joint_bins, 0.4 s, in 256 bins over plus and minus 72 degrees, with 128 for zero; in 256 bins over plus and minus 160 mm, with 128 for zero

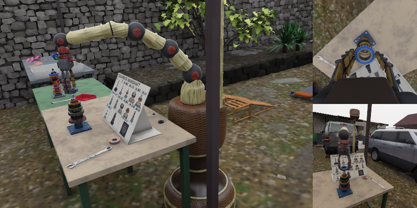R joints 16 39 9 49 0 83 19, 758 -201 262, -1 1 -100, -56 -83 0, 72. Torso joints 106. Base. Camera 985 1333 670, -42 -84 -35, -88 48 -7

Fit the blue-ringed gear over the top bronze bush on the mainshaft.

128 127 131 131 128 123 128 121 128 128 128 128
